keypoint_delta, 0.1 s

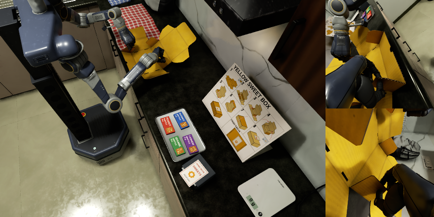R 12 998 1029, 74 61 29, -37 0 93, 0, tips 17 35 107, 19 50 108, 6 45 63, -10 41 56, -22 42 51. L -227 1005 1128, 12 99 8, -52 0 85, 0, tips 16 -36 107, 19 -51 108, 6 -44 63, -10 -41 57, -22 -41 52. Base. Camera 1067, 0 84 54, 100 0 0

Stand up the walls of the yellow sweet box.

R483507498506491504505491504t503521486i504484487m500500499r500502499l501499500 L517503505491502496492502496t505480487i504517487m500500499r499500500l500500500 B500500500
